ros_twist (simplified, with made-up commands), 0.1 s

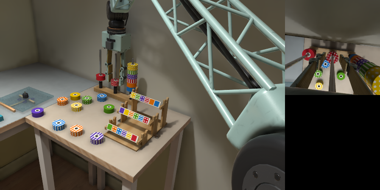R 839 -645 104, 0 0 -100, -100 -1 0, 64. Base. Camera 100 252 596, 48 -76 -44, -83 -56 7

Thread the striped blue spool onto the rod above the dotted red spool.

twist: {linear: {x: 0.001, y: 0.072, z: -0.001}, angular: {x: 0.00, y: 0.00, z: 0.00}}
gripper: {position: 0.064}
cmd_vel: {linear: {x: 0.000, y: 0.000}, angular: {z: 0.00}}
